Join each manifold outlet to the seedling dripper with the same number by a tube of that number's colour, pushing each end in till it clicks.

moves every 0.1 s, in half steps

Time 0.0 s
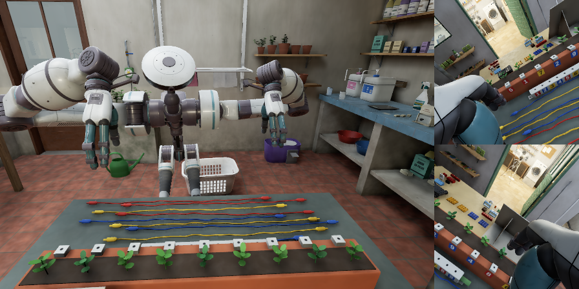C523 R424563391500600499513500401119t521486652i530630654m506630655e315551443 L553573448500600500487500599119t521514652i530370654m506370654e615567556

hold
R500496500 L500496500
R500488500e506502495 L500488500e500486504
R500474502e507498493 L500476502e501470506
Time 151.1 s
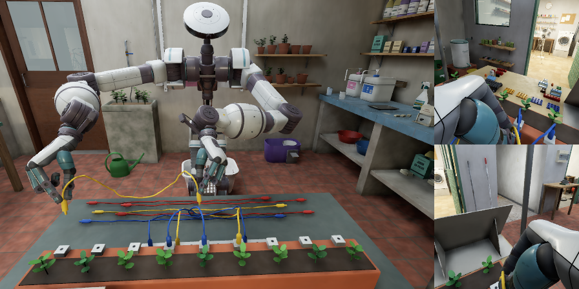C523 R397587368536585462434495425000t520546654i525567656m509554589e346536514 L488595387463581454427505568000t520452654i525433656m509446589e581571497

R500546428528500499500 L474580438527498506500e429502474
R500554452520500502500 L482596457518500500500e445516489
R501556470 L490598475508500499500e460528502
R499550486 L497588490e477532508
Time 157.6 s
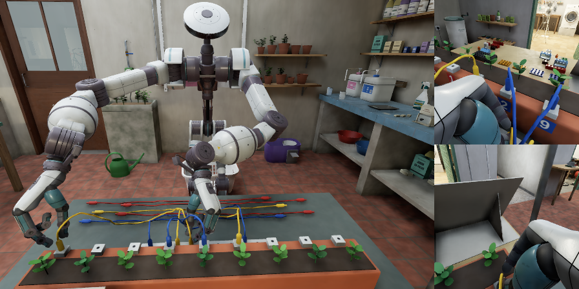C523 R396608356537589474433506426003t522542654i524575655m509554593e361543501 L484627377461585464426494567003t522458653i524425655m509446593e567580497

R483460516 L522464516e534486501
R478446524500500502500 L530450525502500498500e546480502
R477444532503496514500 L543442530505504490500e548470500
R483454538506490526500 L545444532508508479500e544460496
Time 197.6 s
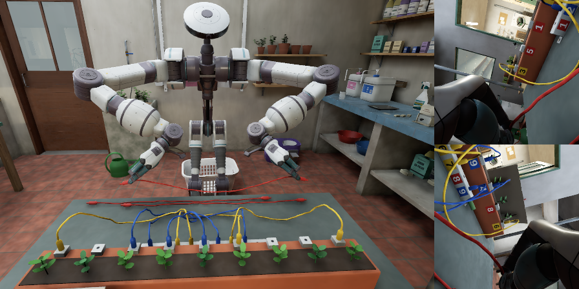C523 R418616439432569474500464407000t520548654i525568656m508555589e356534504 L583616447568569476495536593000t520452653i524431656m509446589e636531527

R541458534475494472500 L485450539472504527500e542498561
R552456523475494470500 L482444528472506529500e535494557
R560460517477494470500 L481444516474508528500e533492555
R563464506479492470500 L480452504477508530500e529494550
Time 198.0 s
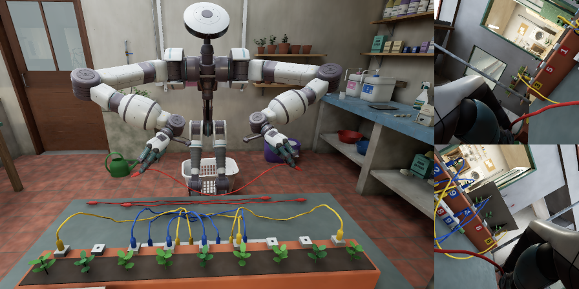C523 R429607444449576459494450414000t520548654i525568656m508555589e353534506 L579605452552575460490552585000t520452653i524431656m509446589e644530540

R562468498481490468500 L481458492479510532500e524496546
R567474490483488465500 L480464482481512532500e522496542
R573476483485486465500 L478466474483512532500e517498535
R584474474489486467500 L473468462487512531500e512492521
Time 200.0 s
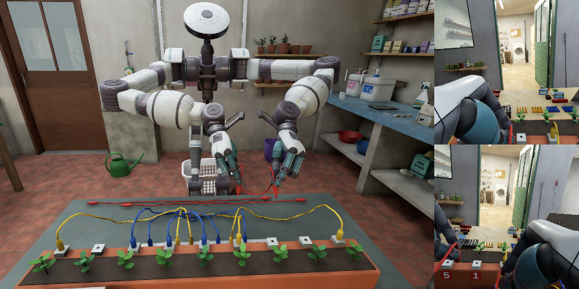C523 R520592397542585468473478406000t520548654i525568656m508555589e396542481 L546587387459583462464524590000t520452653i524431656m509446589e628519518

R547522423524498482500e563508482 L487514405526500518500
R542544430527500488500e571512484 L490524413527498512500e417476427
R536568436528500495500e583518484 L489536421529498505500e417506431
R530588449522500500500e579530491 L490550439522500502500e431528442
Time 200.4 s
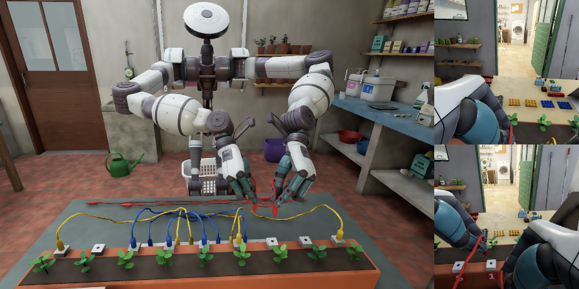C523 R530600384550585485473499404000t520548654i525568656m508555589e411544478 L543591369451584478463502593000t520452653i524431656m509446589e612515503

R521604466514500501500e562542498 L494560460514500499500e448536460
R511598483e541546504 L498558480e468532477
R503578494e525540506 L499542492e483524487
R498548500 L498524498e491514495
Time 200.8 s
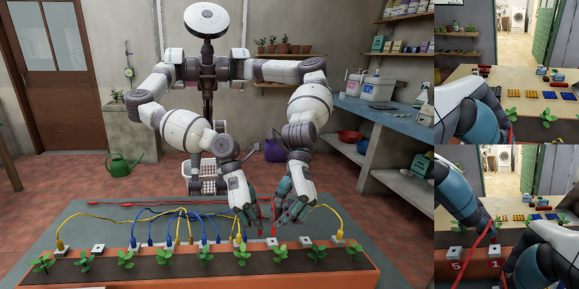C523 R533619379550586491473506404000t520548654i525568656m508555589e421552478 L542602363451585484463496593000t520452653i524431656m509446589e604521497

R496526502 L500514502e498506498
hold
hold
R500500498
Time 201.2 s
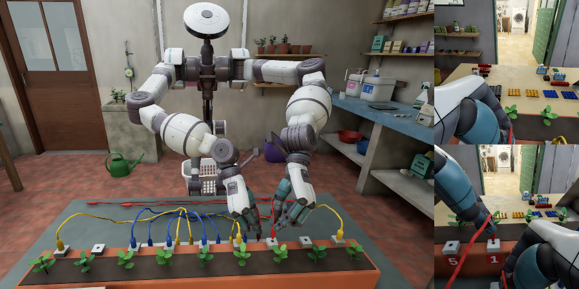C523 R533622379550586491473505404000t520548654i525568656m508555589e421554478 L542604363451586483463497593000t520452653i524431656m509446589e604522497

hold
R500504500 L500504500502500502500
R500510500502502502500 L502508498
R500514498 L502512496502500502500
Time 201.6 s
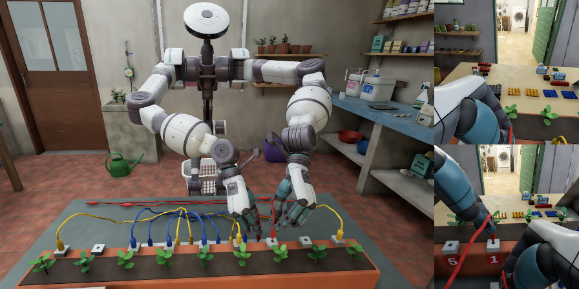C523 R533622379550586491473505404000t520548654i525568656m508555589e422554478 L542604363450585484463496593000t520452653i524431656m509446589e603523497

R500514498502500502500 L502512496502500502500
R500514500 L500512498
R500512502 L498510500
R500510502 L498510502
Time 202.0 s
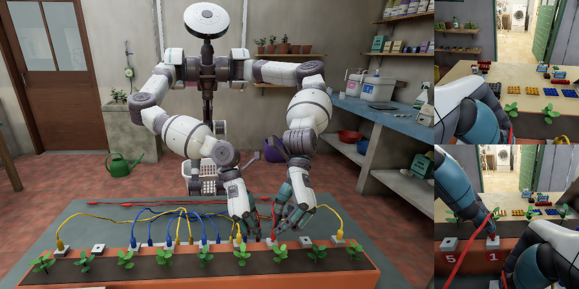C523 R533625379549587491473506404000t520548654i525568656m508555589e423555479 L543607363450585485463495593000t520452653i524431656m509446589e603524497

hold
hold
L502508498
R500512498 L502512498
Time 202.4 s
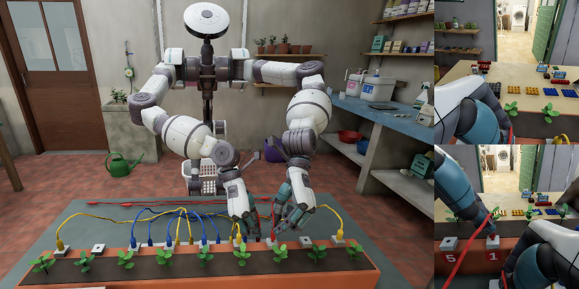C523 R533625379549587491472506404000t520548654i525568656m508555589e423555479 L542607363449585484463495593000t520452653i524431656m509446589e603525497

R500516498 L502516496
R500516500 L500522496
L500530496
L502536498
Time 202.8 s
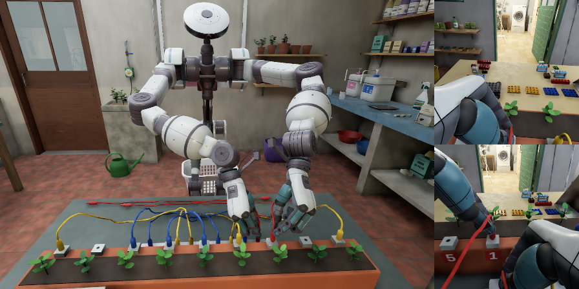C523 R533625379549587491473506404000t520548654i525568656m508555589e423556479 L543608363449585484463495593000t520452653i524431656m509446589e602526496

L502538496
L502544498e490512495
L502548498
L502546498
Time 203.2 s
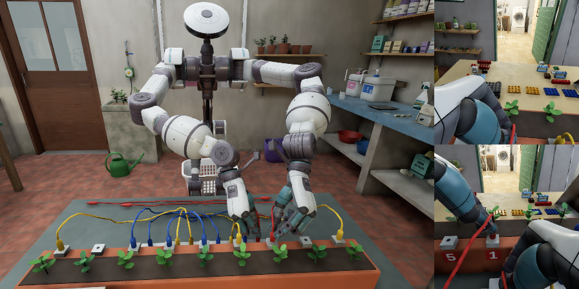C523 R533625380549587491473505404000t520548654i525568656m508555589e423556479 L543609363449584483463496593000t525453654i524431655m509446589e601527496

L500542498
L498526498
R501514492 L496510500
L496502500
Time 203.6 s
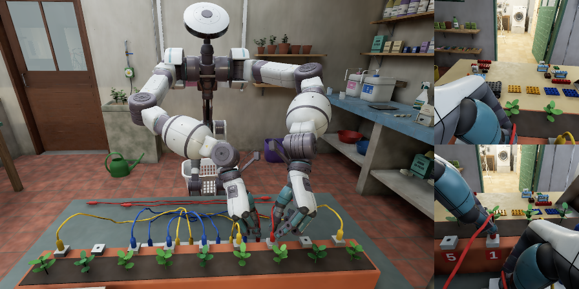C523 R533625379549587491473506404000t520548654i525568656m508555589e423556479 L543609363449584484463495593000t525453654i524431656m509446589e602527496

L496498498
L498498498
hold
hold
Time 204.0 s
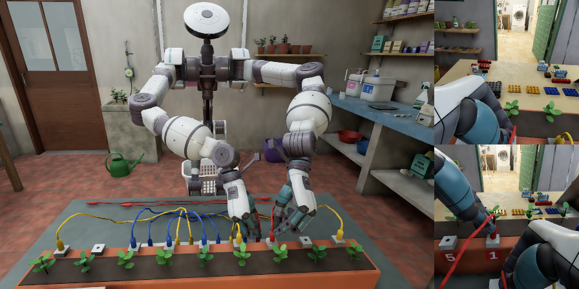C523 R533626379549587491472506404000t520548654i525568656m508555589e423556479 L543609363449585485463495593000t521450653i525433655m509446589e602526497

L498502498
Lt501496499m500500501
R498514500 Lt501499499i500502499
R498516500 L498500498500500498500t501506500i500495500m500500503
R498516500 L496498498503500490500t501510501i499491500m500500504
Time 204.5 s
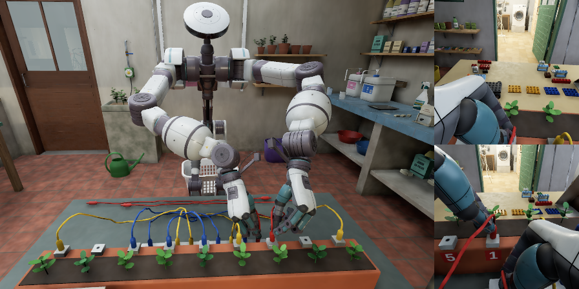C523 R533626379549587491473506404000t520548654i525568656m508555589e423556479 L543608363451586485463495593000t521452652i525432654m509446591e602525496

L494496497504502482500i499491500
L492496497506502477500t500506501e470470483
L496498496506502479500t500503500e470472483
L498498496505500486500t500502500
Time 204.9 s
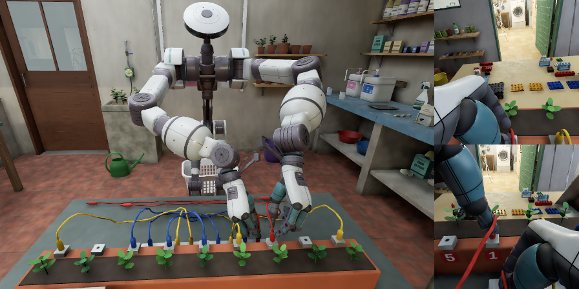C523 R533626379549587491473506404000t520548654i525568656m508555589e423556479 L542607363463592489464497593004t521459653i524424654m509446593e597520494

L502504498
hold
hold
hold
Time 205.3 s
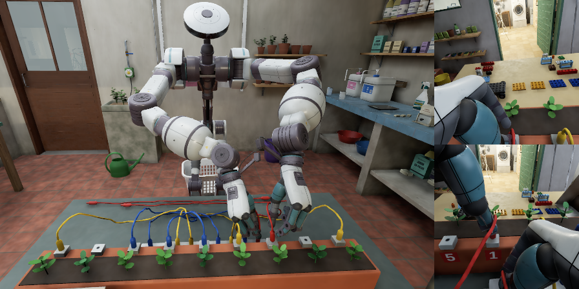C523 R533626379549587491473506404000t520548654i525568656m508555589e423556479 L542607363464593489463497593004t521460653i524424654m509446593e596519493

hold
L498504496
hold
hold
L500504498
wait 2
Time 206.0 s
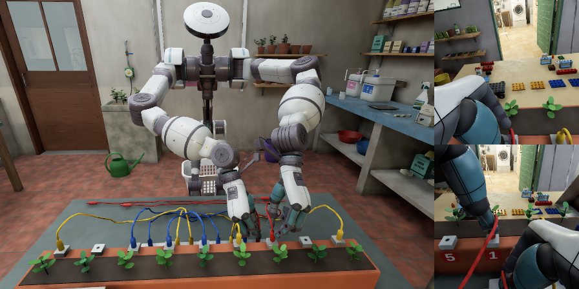C523 R533626379549587491473506404000t520548654i525568656m508555589e423556479 L542607363464593489463497593004t521460653i524424654m509446593e596520493

R500508500t502508498i501492498m500500501 L498504498t500496500i500502500
R500500498502498502500t501502499i500498499m500500502 L494506499t500495500i500503501
R502498498501490508500t501494499i499505499m500500504 Lt500495500
R506498497499480514500t501492499i498509499e515476491 Lt500495500i501504500
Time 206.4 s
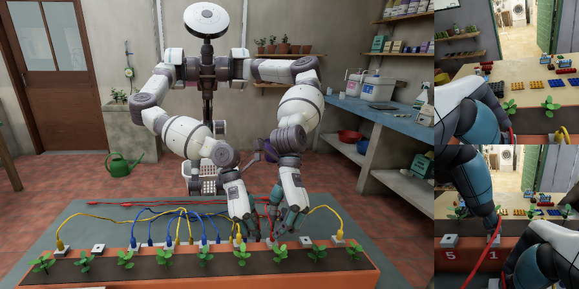C523 R533626379546588493477505403000t520546654i525570655m508554591e423555479 L541608363464593489463497593000t521455653i524427655m509446593e595520493

R508498497500476518500t502492499i499508499m500500503 Lt500495500i501507500
R508496497502476518500t501495500 Lt500501500
R506500499501484512500t500499500i500501500 L504502500t500499499i500502499
L506506497t500491498i501508497m500500498
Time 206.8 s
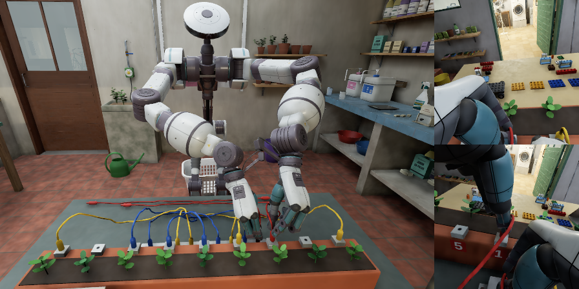C523 R534626379537593499490503401005t521540653i524576655m508554593e427551477 L541608363464593489463497593000t521455653i525431655m509446593e595520493

L504512498m500500497
R498500498 L502514500
Lm500500498
L502516500
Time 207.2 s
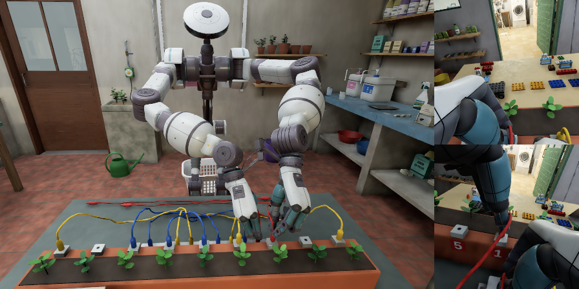C523 R534625379537593499490503401005t521540653i524576655m508554593e427551477 L541608362464593489463497593000t521452654i524430655m509446590e595520493

hold
hold
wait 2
R502504498
hold
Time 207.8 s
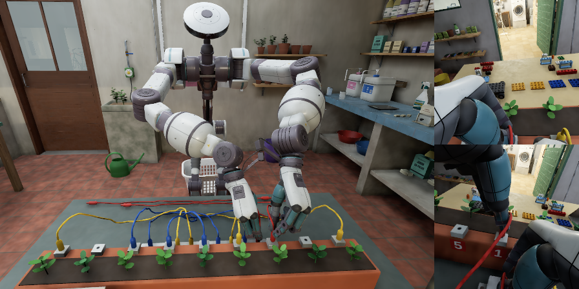C523 R534625379537593499490503401005t521540653i524576655m508554593e428551477 L541608362464593489463497593000t521452654i524430655m509446590e595521493

hold
R500504496
hold
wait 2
R502502500t500503500i500497500 L500518502
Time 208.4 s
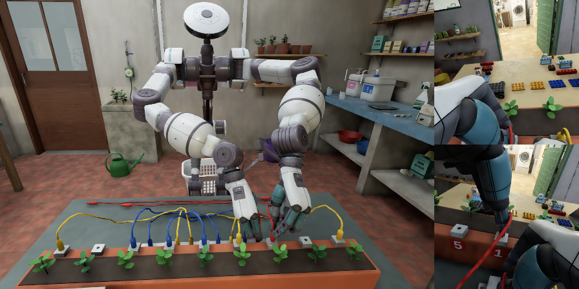C523 R534626379537593499490503401005t521540653i524576655m508554593e428551477 L541608362464593489463497593000t521452654i524430655m509446590e595521493

Rt500505500i500495500 L502520504
L502526504
R500504498t500504500i501495500 L502532502
Rt500504500i501495500 L500538500
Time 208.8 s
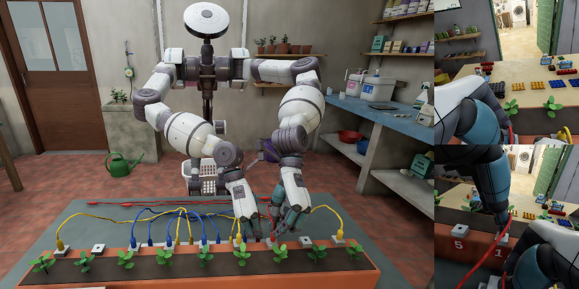C523 R534626379537593499490503401000t521545653i524570655m508554593e428551477 L542608363464593488463498593000t522452654i524430655m509446590e596521493

Rt500504500i501495500 L502544500
Rt500504500i500499500 L502550500
R501508494t500506500 L502554500
R503514494
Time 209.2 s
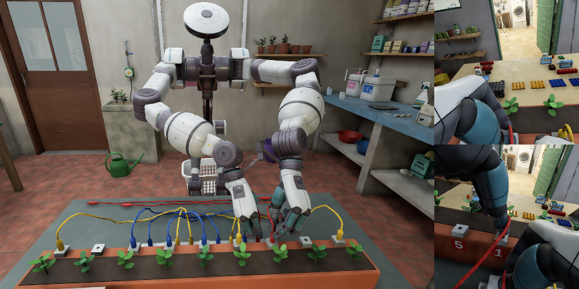C523 R534625379537593499490503401000t521548654i524571656m508554593e428551477 L542610363464592488463498593000t522454654i524430655m509446590e596523493

R503520494t500507499i500499499 L500542500
R501520492t500508497i501490497m500500499 L500526500e496500496
Rm500500498 L498510500e498490498
Rm500500497 L498502498e500490500
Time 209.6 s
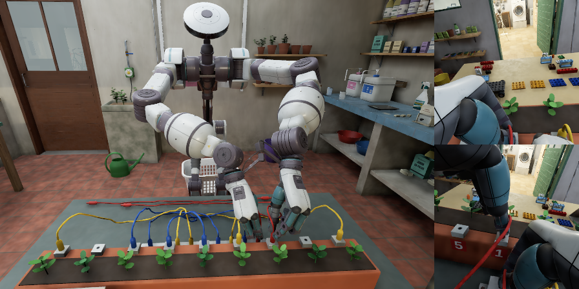C523 R534626379538593499490503401000t522549654i524570655m508555593e428552477 L542610363464593488463497593000t522453654i524430656m509446590e596522493

L498496498e500492500
Rm500500498
hold
L500500498
Lm500500499
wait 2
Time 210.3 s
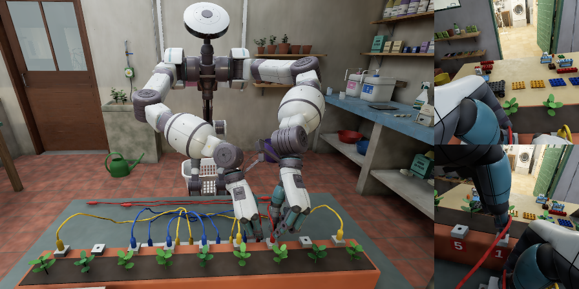C523 R534626378538593499490503401000t522548654i524569655m508555590e428552477 L542609363465593489463497593000t521452654i524430656m509446589e596521493

L500500500m500500499
L502498500
hold
Li501509498
hold
Lt501493498
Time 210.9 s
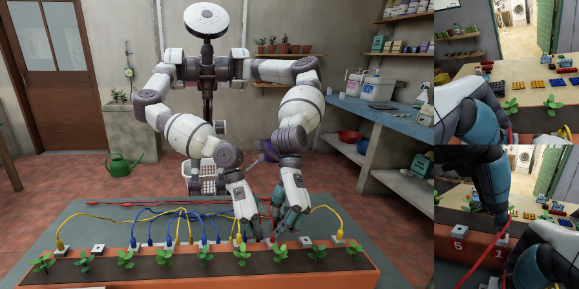C523 R534626378538593499490503401000t522548654i524569655m508555590e428552477 L542609363465593489463497593000t520452654i524430656m509446588e596520493

Lt502492497i502509497
hold
R498516502
R496518504 Lt501491498
R496524504
R496532504
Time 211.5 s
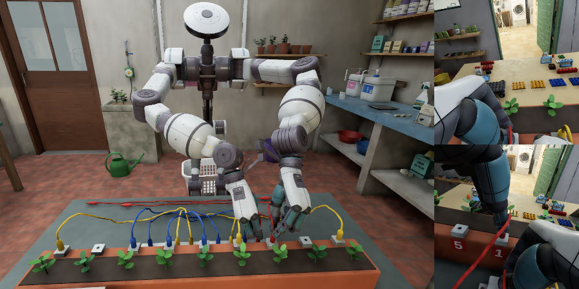C523 R534626378538593499490503401000t522548654i524569655m508555590e428552477 L542609363465593489463497593000t521452654i525430656m509446588e596520493

R496540502
R496548500 Li501510497
R496550500
hold
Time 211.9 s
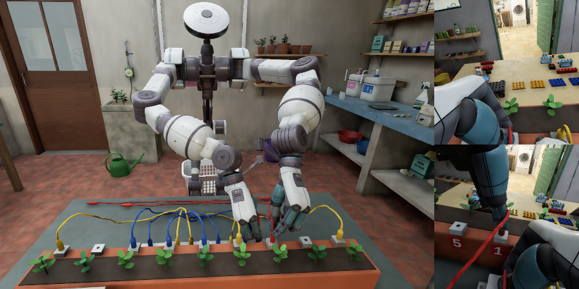C523 R533628378538592498490502401000t522547654i524569655m508555590e428553478 L542609363465593489463497593000t521451654i524429656m509446588e596521493

R500532502e506504499
R500516502
R502506502 Lm500500501
R502500502
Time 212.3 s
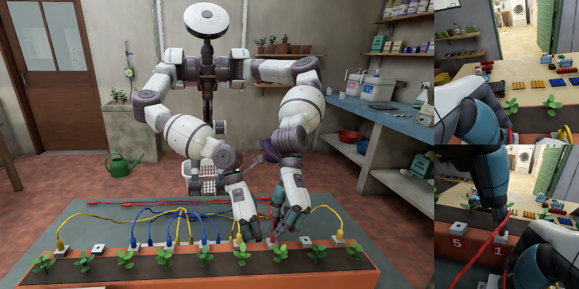C523 R533628379538593499490503401000t522547654i524569655m508555590e427552477 L542609363464593489463497593000t521451654i524430656m509446588e596520493

R502498502
R502498502 Lm500500499
hold
hold
Rt500508498i501492498 Lt501494498i501509498
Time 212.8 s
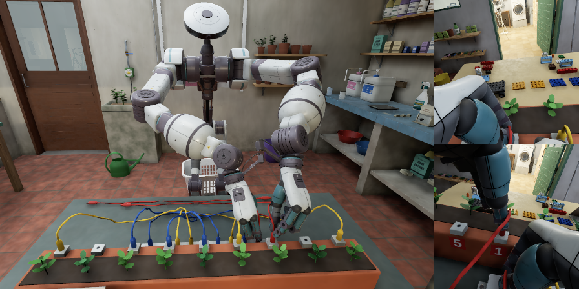C523 R534627379537593499490503401000t521548654i524570656m508555590e427552477 L542609363464593489463497593000t520451654i524430656m509446588e596520493

Rt501502499i501497499m500500501 Lt501499499i500504499m500500502
Rt501496499i500503499m500500503 Lt501505499i500498499m500500504
Rt501494499i500504499 Lt501506499i500494499m500500505
Rt500494499i499505499 Li499494499
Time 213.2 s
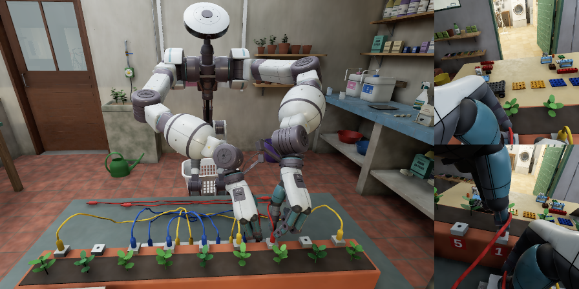C523 R534627379537593499490503401000t522544653i524573655m508554592e428552477 L542609363464593489463497593000t521456653i524428655m509446592e596520493

Rt500496500i499503500 Lt501505500
Lt501504500
R498502500
Li500501500
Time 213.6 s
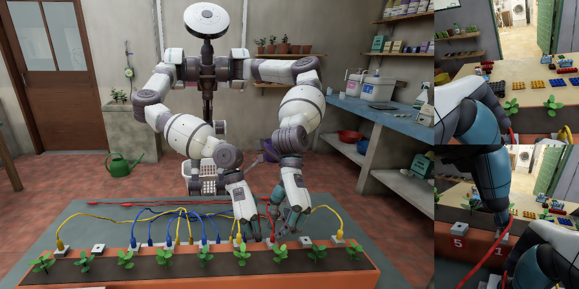C523 R534627379537593499490503401003t521541653i524575655m508555593e427552477 L542609363464593489463497593005t522460653i524425655m509446593e596520493

hold
R498496500 L502496502t500500501
R494486501 L506484501t500499501
R482470504 L517470509
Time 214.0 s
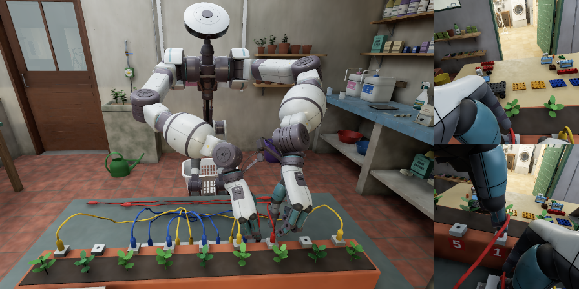C523 R533625379537593499490503401003t521541653i524575655m508555593e426551477 L543607363464593489463497593004t522460654i524426655m509446593e597520493

R467456509 L530456517
R447446517500500504500e436460500 L543450532501502494500t500499500e543458528
R430442526499498512500e430448500 L548446546503504484500e543442532
R421442533498498520500e430442502 L549452558504504474500e539436535
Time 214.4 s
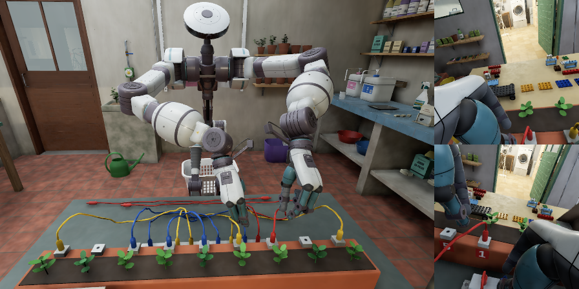C523 R523616382534594498490502401003t521541653i524575655m508555593e415544477 L550598369469595490464498593003t522459654i524426655m509446593e605511499

R415450538499498528500e436444504 L546464566503504468500e535440535
R415460542501498530500e442446505 L543478574505506463500e539460535
R413466542501498532500e445448509 L541488579507506461500e541478536
R412472544499498532500e445452513 L542498583507506461500e539480533
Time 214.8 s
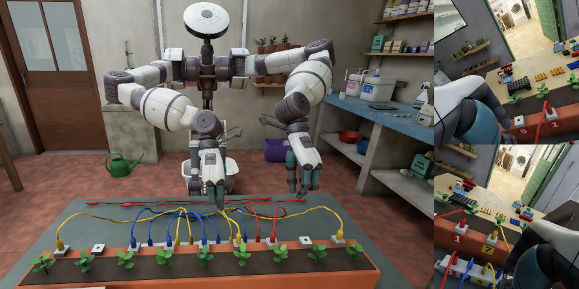C523 R503606391512599497491498400003t521541653i524575655m508555593e401533479 L561592386496600493468506595003t522459654i524426655m509446593e613503506

R410478546499498530500e445456515 L538506587505506461500e537490533
R408484548499498530500e447460517 L534514591505506461500e539504531
R408488548499498530500e449464517 L532522591507506461500e533508527
R410492548501498530500e451468518 L534528589507506461500e530520525
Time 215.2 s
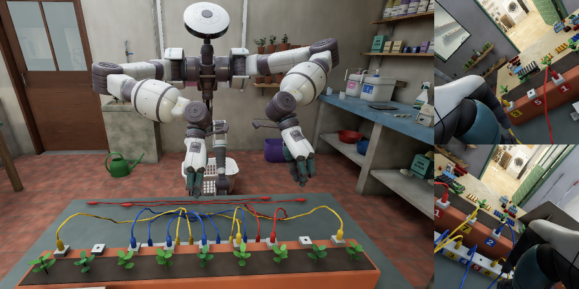C523 R483603401492600494493493400003t521541653i524575655m508555593e389525482 L570595404522597495474511596003t522459654i524426655m509446593e621502514

R410498548501500530500e454472520 L532536589507504461500
R410500546499500530500e456472522 L532538587505504461500e526530516
R410504548499498530500e456476522 L528546586505506461500e519540512
R408510550501498530500e458482522 L530554584507506461500e513542507
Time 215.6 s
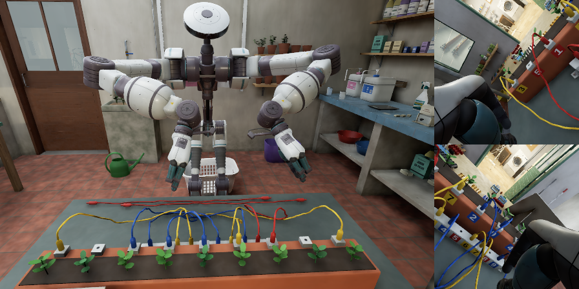C523 R466603410475597493495491401003t521541653i524575655m508555593e379520487 L577601420544590496480514597003t522459654i524426655m509446593e627508518

R410512550499500530500e460484522 L527554576505506461500e508548503
R410520548499500530500e466490521 L524560570505504461500e506562497
R412526548499498532500e468494519 L522568566505504461500e499570494
R412528546499498534500e473496516 L519570557505504461500
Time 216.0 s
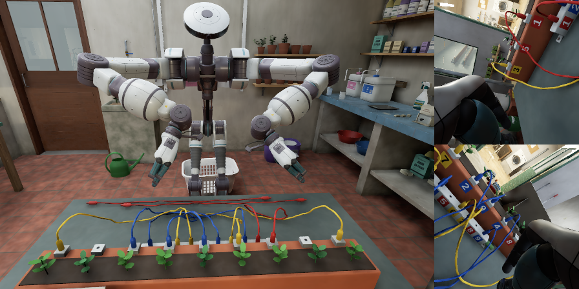C523 R445606421453588490498488401003t521541653i524575655m508555593e371517492 L584614436568573495489516598003t522459654i524426655m509446593e629519519

R414536548499500534500e477502514 L516578549505506461500
R416544546499500536500e487510509 L514584541505506463500e476572476
R420552543497498538500e496514502 L511588531505504467500e474584480
R425562541497498538500e508524495 L510590525504502478500e472572480
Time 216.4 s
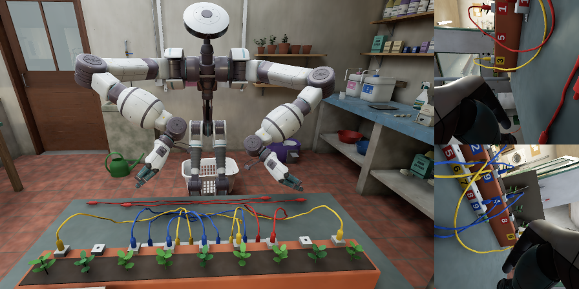C523 R426615430433573488502486401003t521541653i524575655m508555593e367519494 L587630444584555495496515599003t522459654i524426655m509446593e624533514

R437566536497498538500e519530486 L505572512e479554488
R447576531497500536500e530544479 L503550506e492542501
R458586526497500532500e527572486 L502526504500500500500
R471580517498500524500e518580494
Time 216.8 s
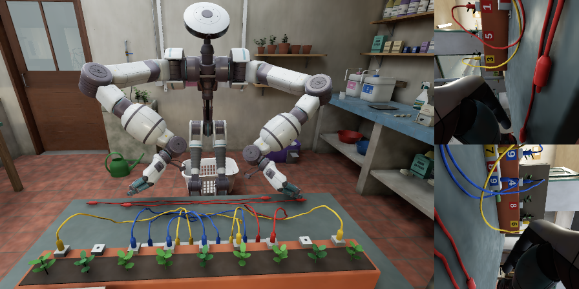C523 R415630436418555486506485401003t521541653i524575655m508555593e371528492 L588638445585553495497515599003t522459654i524426655m509446593e622541513

R483574510
R492550505
R498522500
hold
